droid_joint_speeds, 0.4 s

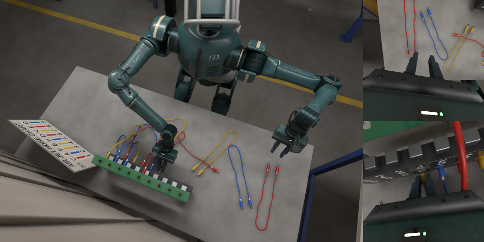R joints 94 12 -114 88 -126 63 93, 579 -17 859, 61 -1 -79, -1 -100 0, 13. L joints 143 96 -118 118 -87 95 13, 373 428 1040, 34 -5 -94, -18 -98 -1, 28. Torso joints 349. Base. Camera 743 191 1935, -36 -18 -91, -37 93 -3

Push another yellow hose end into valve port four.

[-0.02, -0.03, 0.00, -0.11, -0.01, -0.04, -0.05, 1.00, 0.00, -0.01, -0.01, -0.01, 0.00, -0.01, 0.00, 0.75, 0.000, -0.001, 0.000, -0.001]
